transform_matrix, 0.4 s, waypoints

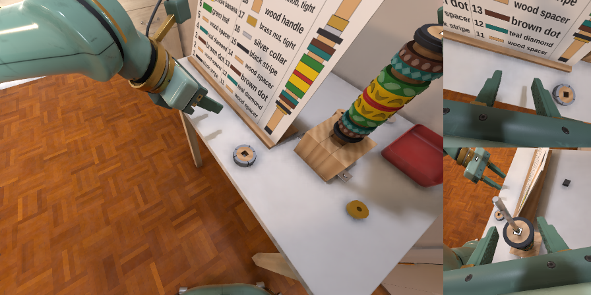R 478 -237 955, 40 59 -71, 83 -56 0, 62. L 580 12 783, 35 -55 -76, -84 -54 0, 48. Base. Camera 306 -3 1029, 53 -2 -85, -5 -100 0
right matrix: 0.395 0.829 0.397 0.478 0.586 -0.560 0.586 -0.237 0.708 0.001 -0.706 0.955; gripper: 0.062
left matrix: 0.408 -0.843 0.349 0.580 -0.642 -0.537 -0.548 0.012 0.649 0.000 -0.761 0.783; gripper: 0.048
base: 0.000 0.000 0.000

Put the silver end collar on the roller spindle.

right matrix: 0.441 0.782 0.440 0.467 0.552 -0.623 0.554 -0.284 0.708 -0.001 -0.707 0.957
